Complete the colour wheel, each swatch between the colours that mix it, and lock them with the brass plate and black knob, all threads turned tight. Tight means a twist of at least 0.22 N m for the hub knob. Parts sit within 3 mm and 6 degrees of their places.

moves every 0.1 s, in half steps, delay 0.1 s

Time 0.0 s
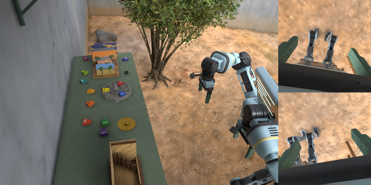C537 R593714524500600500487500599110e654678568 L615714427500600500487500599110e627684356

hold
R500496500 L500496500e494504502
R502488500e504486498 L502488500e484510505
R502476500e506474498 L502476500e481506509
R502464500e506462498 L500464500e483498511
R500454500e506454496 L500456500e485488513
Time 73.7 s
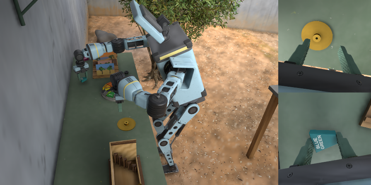C537 R382757640500600500582500558049e455696662 L466735523500600500485500599062e518682466

R535456474500484500500
R544460469500480500500e500474550
R561470457498470498500e503478547
R579480443498462498500e504486539
R590486434500458500500e505492529
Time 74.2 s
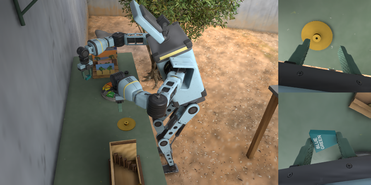C537 R395748631500600500567500574049e455690677 L466735523500600500485500599062e518682466

R597492431500456498500e502496514
R597498429500456498500e500498502
R597498427500454498500
R597498429498454498500
R597498429498454498500
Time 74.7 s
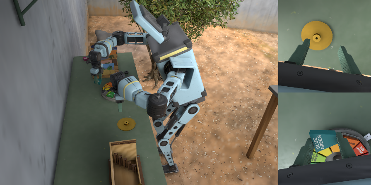C537 R421746612500600501532499595049e455688680 L466735523500600500485500599062e518682466

R599502429500454500500
R599504429500456500500e497498457
R597514431500460498500e498502451
R588522436498466498500
R562536455500478500500
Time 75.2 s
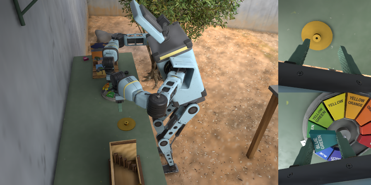C537 R447748593500600501492499600049e455689670 L466735523500600500485500599062e518681466

R533538476500490500500
R513526491
hold
hold
hold
R498510502
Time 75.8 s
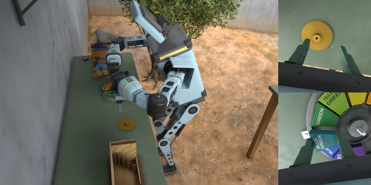C537 R453754588500600500485500599049e455693664 L466735523500600500485500599062e518682466

R498520502
R500524502
R500522500
R500518500
R500514500
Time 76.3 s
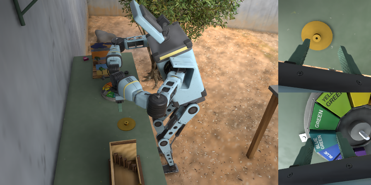C537 R453759589501600501485499599049e455696664 L466735523500600500485500599062e518682466

hold
R500502500
R500502500500498500500
hold
hold
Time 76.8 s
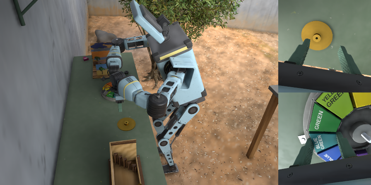C537 R453760589500600500485500599049e455697664 L466735523500600500485500599062e518682466

R500502500500500500513
hold
hold
hold
R500494500
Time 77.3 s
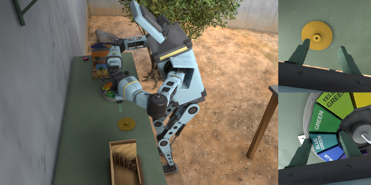C537 R453761589500600500484500599062e455697664 L466735523500600500485500599062e518682466

R498474502500502500500
R495450507500506500512e497468510
R480432530500520500500e496456532
R465424556500540500500
R453438579500558500500
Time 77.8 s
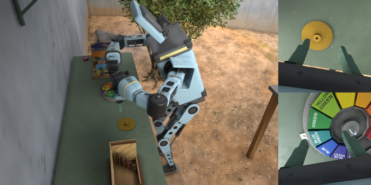C537 R451751591500600500491500600074e455691667 L466735522500600500485500599062e518682466

R447460589500570500500
R445476592500576500500
R445480592500576500500e517486578
R445480592500574500500e520484573
R443478592500576500500e521486565
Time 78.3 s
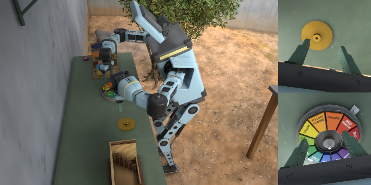C537 R436739617500600499558500581074e457686689 L466735523500600500485500599062e518682466

R443476592502576500500e522488557
R445472592502576500500e522486551
R445470590500576500500e523486547
R445470590500576500500e521488543
R445466590502576500500e518484532
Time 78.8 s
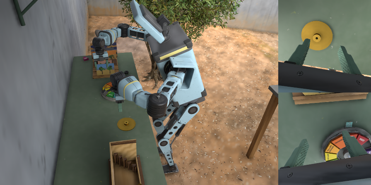C537 R421732642500600499597500523074e463682705 L466735523500600500485500599062e518681466

R445466590502576500500
R445462588500576502500
R447466589500574500500
R445460592502568500500
R445460590502558500500
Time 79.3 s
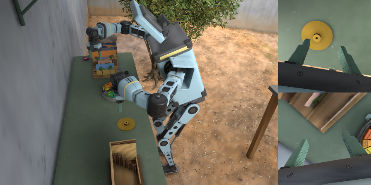C537 R407722666500600499589499454074e468679711 L466735523500600500485500599062e518681466

R455468573502536500500e499480494
R468476553502516500500
R483486526
R495494507500500502500
hold
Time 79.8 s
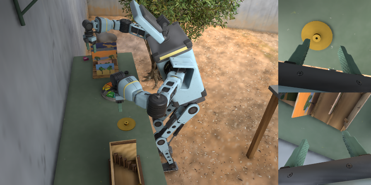C537 R398716681500600500576500435074e467675710 L466734523500600500485500599062e518682466

R500502500
hold
B500498500
B501493501
B502487502
B502482502
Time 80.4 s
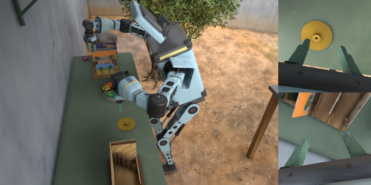C537 R398715681500600500576500435074e467675712 L466735523500600500485500599062e518682467

B503478502
B503475503
B504471503
B504468504
B505466504
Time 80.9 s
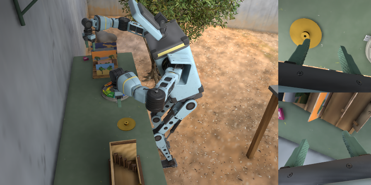C537 R394716692500600500576500436074e463675723 L464735534500600500484500599062e516682479

B505464504
B505463504
B505463504
B505463504
B505464504
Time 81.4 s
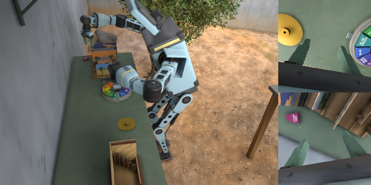C537 R387716709500600500577500437074e456675740 L460735552500600500483500598062e513682497

B504466504
B504469504
B504472503
B503476503
B502480502
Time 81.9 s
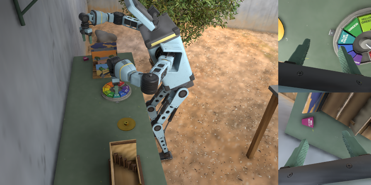C537 R382716724500600500578500438074e450675756 L456734568500600499481500598062e511682514

B502485502
B502489501
hold
hold
hold
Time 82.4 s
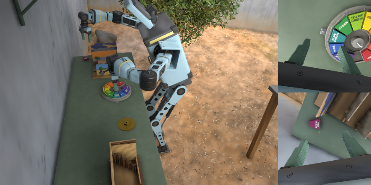C537 R379716730500600500579500438074e447675763 L454735575500600499481501598062e509682521

hold
hold
hold
R490510496
R481522491
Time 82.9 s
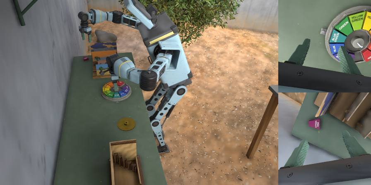C537 R379716730500600500579500438074e447675763 L455735575500600500481500598062e509682521

R471544489500506498500
R468564497502514498500
R468578511504520499500
R470582522502522498500
R474586524502524498500
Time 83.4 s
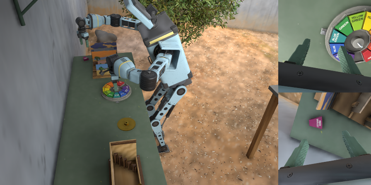C537 R372729729501600501573500431074e443681755 L455735575500600500481500598062e509682521

R480588523502524498500
R487586516502522498500
R492580513502518498500
R497562508502512498500e495524479
R499542504
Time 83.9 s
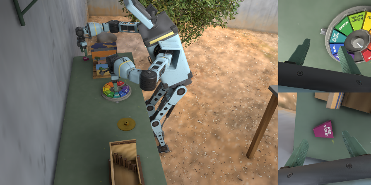C537 R367752735504600502557500418074e440692748 L455735575500600500481500598062e509682521

R500520502
hold
R500500500
R500498502500502500500
hold
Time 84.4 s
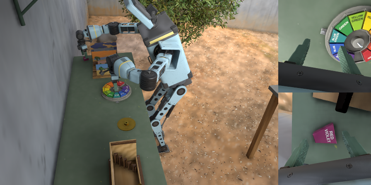C537 R367758735504600503555500417074e440694746 L455735575500600500481500598062e509682521

R500502500500500500500
R500512498
R498524500
R498526500
R500522500
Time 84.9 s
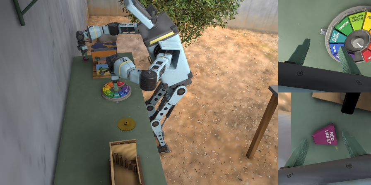C537 R367760735505600503555500416074e440695745 L455735575500600500481500598062e509682521

R500514500
hold
hold
R500498500500500500464
hold
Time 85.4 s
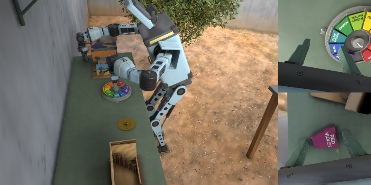C537 R367763735504600503555500416074e440697744 L455735575500600500481500598062e509682521

R500500502
hold
hold
hold
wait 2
R503494484
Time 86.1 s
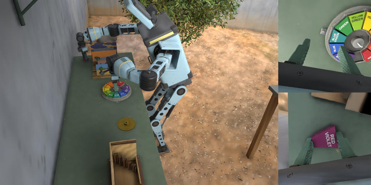C537 R367763735505600503555500416049e440697744 L455735575500600500481500598062e509682521

R507482467
R513450447502494500500
R518422438500488500500
R522404437500480500500e500448514
R524402441500474500500e499446506
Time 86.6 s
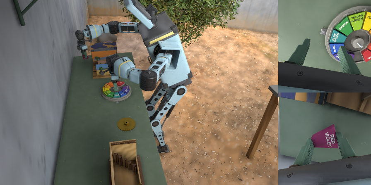C537 R370751723504600503560500420049e440692747 L455735575500600500481500598062e509682521

R526400441500470498500e500450498
R528402438498466498500e498452489
R533410434500464498500
R538412429500466500500
R547428423500466500500
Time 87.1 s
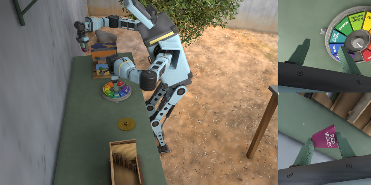C537 R378725707503600505581501442049e440679746 L455734575500600500481500598062e509682521

R556440418500464500500
R565460413500464498500e499476480
R573480413500466498500e497484479
R579496414498466498500e497494481
R582510416498466498500
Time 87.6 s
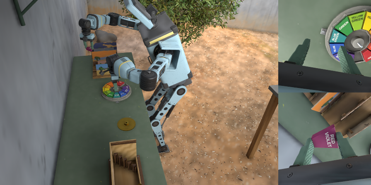C537 R395713684501600506596501471049e440672741 L455735575500600500481500598062e509682521

R584518420500464500500
R585528423500464500500
R585530425498466498500
R585536425498466498500e493510456
R585540425500466500500
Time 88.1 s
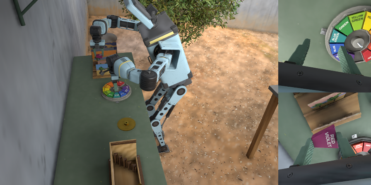C537 R418720663500600506600500504049e438674734 L455735575500600500481500598062e509682521

R583540426500466500500
R583542426500464498500
R581542426500464500500
R579544426498466500500
R579548424498466500500
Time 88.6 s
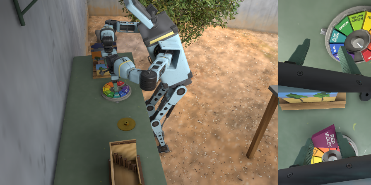C537 R440731643497600506593500536049e437679718 L455735575500600500481500598062e509681521

R577550425500468500500e513520417
R575554427500470500500e518522416
R570560428498476500500e521530420
R563568435498484500500
R544560456500492500500
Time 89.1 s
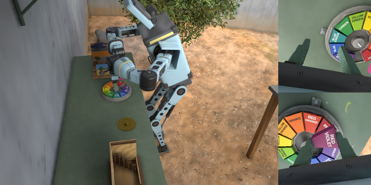C537 R460746623496600505581500559049e441686696 L455735575500600500481500598062e509682521

R524548478500496500500
R508528491
hold
hold
R500498500
hold
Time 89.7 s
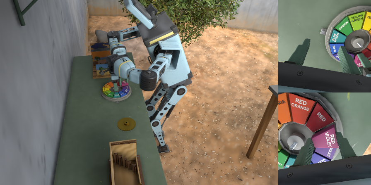C537 R464755618496600505579500561049e444692688 L455735575500600500481500598062e509682521

hold
R502506502
R503512505
R504516503
R502516500
R502514500
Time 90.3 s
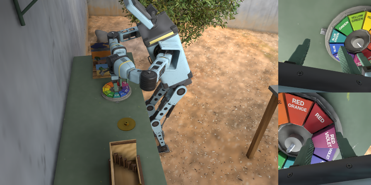C537 R465757619496600505579500561049e444693688 L455735575500600500481500598062e509682521

R500512500
R500510500
R500508500
R500504500
hold
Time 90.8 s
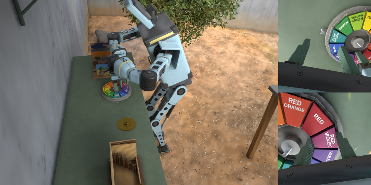C537 R465760619496600505579500561049e444695688 L455735575500600500481500598062e509682521

hold
R500502500500500500513
hold
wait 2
R500486500 L504504488500496500494
R500462500 L511512469500490500500
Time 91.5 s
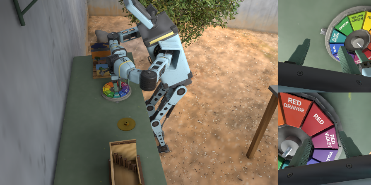C537 R465760619496600505579500561062e444695688 L455735575500600500481500598062e509682521

R497438516e489460516 L518522450500470500500
R493418541e481450542 L523528435500444500500
R487420571e474454571 L524532427500424500500
R482440598498500498500e472466597 L524532427500416500500
R481462615 L524532427500414500500
